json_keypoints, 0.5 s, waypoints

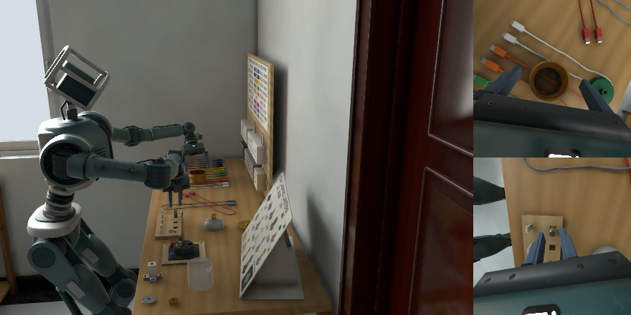R 392 27 80, -5 19 -98, 97 26 0, 28. L 499 489 83, 17 -54 -83, -95 -30 0, 109. Base. Camera 440 -1783 805, 11 95 -29, 99 -12 -1
{"right": {"points": [397.7, 4.1, 197.4, 368.9, 20.9, 79.7, 414.9, 33.1, 79.8]}, "left": {"points": [479.0, 553.4, 182.6, 437.5, 469.5, 83.4, 560.9, 508.4, 83.3]}, "base": [0.0, 0.0, 0.000]}

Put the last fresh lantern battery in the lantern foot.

{"right": {"points": [397.5, 3.4, 167.7, 368.7, 20.3, 50.0, 414.6, 32.4, 50.1]}, "left": {"points": [479.0, 553.4, 182.5, 437.5, 469.5, 83.4, 560.9, 508.4, 83.2]}, "base": [-0.2, 0.1, 0.000]}
